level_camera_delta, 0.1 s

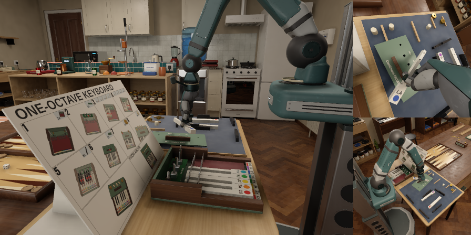R 52 260 788, 18 80 -58, -24 60 76, 0, tips 45 58 111, 20 48 121, 6 40 64. Base. Camera 341, 0 28 96, 100 1 0

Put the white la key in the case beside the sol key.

R525496444500474500500t497498502i500500500m500500501 B500500500
